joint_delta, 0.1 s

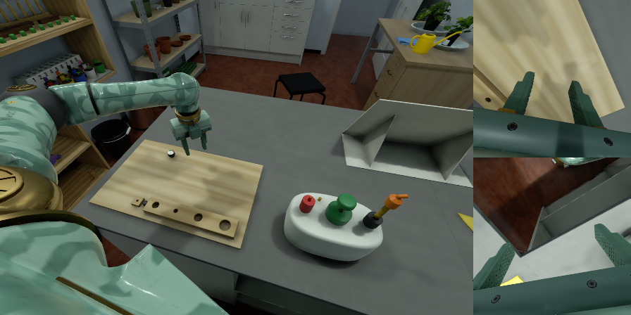R joints 87 78 -90 144 -132 104 -146, 305 -290 189, 0 0 -100, 0 100 0, 110. L joints 66 71 -69 98 109 -99 -61, 453 428 126, -1 -1 -100, 89 -46 0, 48. Torso joints 312. Base. Head 35 47. Camera 141 46 597, 56 39 -74, 57 -82 0

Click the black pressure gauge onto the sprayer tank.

R500499500500500501500500 L472523512430493542421500
